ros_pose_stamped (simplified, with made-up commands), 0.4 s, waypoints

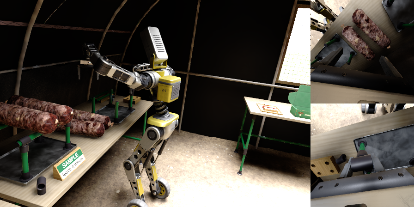R 384 -195 194, 0 0 -100, -24 97 0, 48. L 382 349 387, 0 0 -100, 64 77 0, 110. Base. Camera -734 1470 732, 44 -85 -30, -87 -49 11
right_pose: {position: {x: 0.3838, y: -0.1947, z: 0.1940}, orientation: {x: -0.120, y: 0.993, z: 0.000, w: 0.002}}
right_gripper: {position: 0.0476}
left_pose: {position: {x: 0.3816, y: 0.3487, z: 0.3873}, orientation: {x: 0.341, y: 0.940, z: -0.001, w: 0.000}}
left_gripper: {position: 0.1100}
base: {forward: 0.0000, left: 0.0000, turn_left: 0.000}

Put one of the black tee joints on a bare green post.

right_pose: {position: {x: 0.3839, y: -0.1947, z: 0.1897}, orientation: {x: -0.120, y: 0.993, z: 0.000, w: 0.002}}
right_gripper: {position: 0.0380}
left_pose: {position: {x: 0.3814, y: 0.3488, z: 0.3876}, orientation: {x: 0.341, y: 0.940, z: -0.001, w: 0.000}}
base: {forward: -0.0001, left: 0.0000, turn_left: 0.000}
